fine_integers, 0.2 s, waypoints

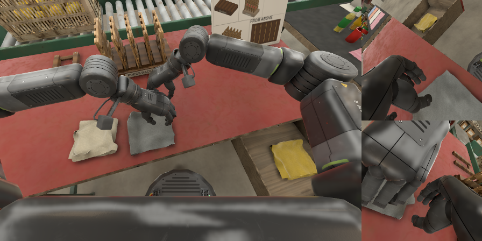R 424 69 887, 0 -1 -100, -2 100 -1, 30, tips 15 24 124, 21 69 126, 4 69 125, -12 70 121, -27 72 109. L 318 72 888, 0 -1 -100, -3 100 -1, 30, tips 15 -24 124, 21 -69 125, 4 -70 125, -13 -70 121, -28 -72 109. Base. Head 0 57. Camera 104 2 1308, 46 0 -89, 0 -100 0
42420,6935,88676,-386,31379,-157,2986,1525,2426,12446,2100,6889,12559,414,6936,12548,-1214,7000,12140,-2712,7184,10902,31761,7155,88758,426,-31397,169,3009,1538,-2434,12427,2069,-6924,12517,389,-6962,12510,-1274,-6982,12130,-2806,-7204,10915,0,0,0,13,10016

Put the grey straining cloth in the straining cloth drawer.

42431,6882,88673,-379,31372,-139,2978,1537,2394,12452,2097,6836,12539,417,6975,12564,-1217,6994,12143,-2721,7150,10901,31775,7109,88761,421,-31402,153,3008,1549,-2404,12432,2114,-6913,12502,391,-6981,12516,-1277,-6975,12133,-2791,-7175,10913,-953,781,957,38,10008
